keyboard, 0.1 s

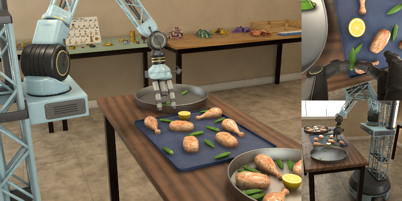R 32 523 1541, 5 98 -21, 20 -21 -96, 11, tips 0 -17 157, 30 100 173, 0 17 160, -30 100 174. Base. Camera 604, -1 31 95, 100 3 0

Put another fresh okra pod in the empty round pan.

> a3 w19 q4 x11
